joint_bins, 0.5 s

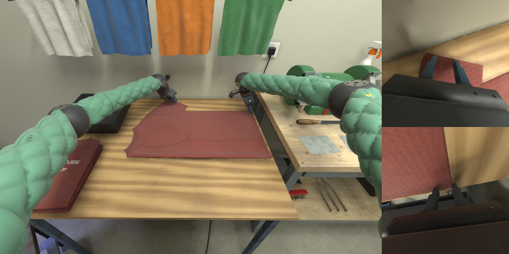R joints 85 28 -107 56 77 -82 -59, 1016 -359 805, 0 -38 -92, 100 1 0, 32. L joints 74 20 -82 50 78 -48 -3, 1124 122 806, 46 -29 -84, -53 -85 0, 41. Torso joints 666. Base. Head 0 41. Camera 153 -1 1432, 75 0 -67, 0 -100 0

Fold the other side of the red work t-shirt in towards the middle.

126 128 128 127 127 130 128 74 126 123 129 119 128 131 125 88 128 128 128 128 128 128
